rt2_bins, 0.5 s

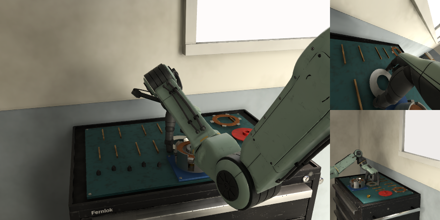R 674 -12 18, 1 -1 -100, 51 -86 1, 64, tips 19 -2 149, 19 110 150, 8 51 85, -13 49 76. Base. Camera -142 362 476, 87 -34 -37, -37 -93 0

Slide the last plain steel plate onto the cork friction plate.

0 128 127 135 128 128 128 147 128 128 128 128 128 128 128 129 127 128 129 127 128 128 128
